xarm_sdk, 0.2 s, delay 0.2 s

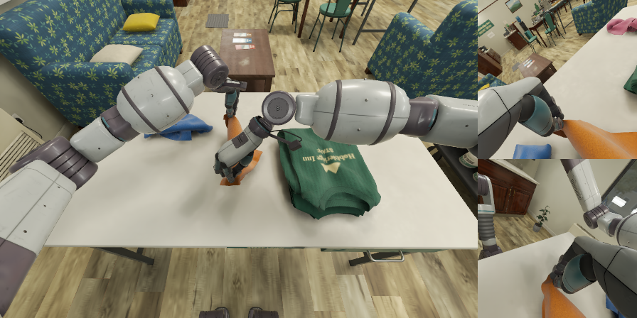R 491 23 905, -7 13 -99, -38 91 15, 0, tips 18 51 153, 31 61 154, 6 62 153. L 782 30 909, -8 2 -100, -95 30 9, 0, tips 21 -47 153, 30 -63 155, 6 -61 154. Base. Head 0 55. Camera 192 0 1422, 57 0 -82, 0 -100 0
right.set_servo_cartesian([490.6, 23.2, 904.5, 171.6, -1.0, -157.1])
right.set_gripper_position(0)
right.move_thumb(18.1, 50.8, 152.9)
right.move_index(31.3, 61.2, 154.5)
right.move_middle(6.4, 61.6, 153.1)
left.set_servo_cartesian([781.8, 29.6, 909.4, 175.1, -0.4, -107.2])
left.set_gripper_position(0)
left.move_thumb(20.9, -47.3, 153.3)
left.move_index(29.5, -62.7, 154.9)
left.move_middle(6.4, -61.0, 153.7)
base.move(0.0, 0.0, 0.0)
head.move(0.0, 55.0)

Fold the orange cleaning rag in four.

right.set_servo_cartesian([486.9, 59.6, 863.5, 174.2, -0.7, -159.9])
right.move_thumb(23.5, 67.4, 147.3)
right.move_index(29.3, 49.2, 149.4)
right.move_middle(6.6, 58.3, 151.5)
left.set_servo_cartesian([776.2, 66.2, 867.7, 175.1, -0.3, -110.9])
left.move_thumb(23.3, -65.0, 147.4)
left.move_index(29.4, -49.4, 149.8)
left.move_middle(6.2, -58.0, 152.2)
base.move(-0.1, -0.1, 0.0)
head.move(0.0, 54.9)
